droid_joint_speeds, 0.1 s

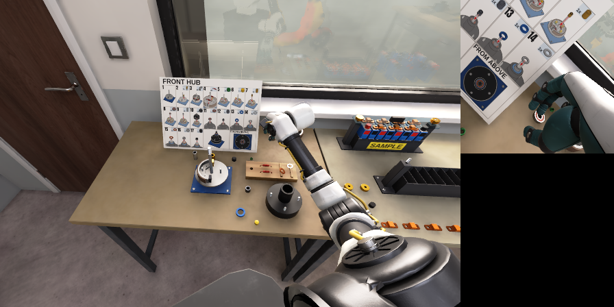R joints 19 36 91 26 -64 15, 551 -468 104, 15 -1 -99, 96 -24 15, 24, tips 15 28 124, 24 66 125, 6 67 125, -10 40 66, -21 39 60. Torso joints 400. Base. Head -27 46. Camera 68 -42 653, 61 -31 -73, -45 -89 0

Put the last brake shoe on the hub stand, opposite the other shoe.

[-0.03, 0.09, -0.45, -0.65, 0.39, 0.87, 0.76, 0.000, 0.000, 0.000, 0.000, 0.000, 0.000, 0.000, 0.000, 0.000, 0.000, 0.000, 0.000, 0.000, 0.000, 0.000, 0.000, 0.000, 0.000, 0.00, 0.00, 0.00]
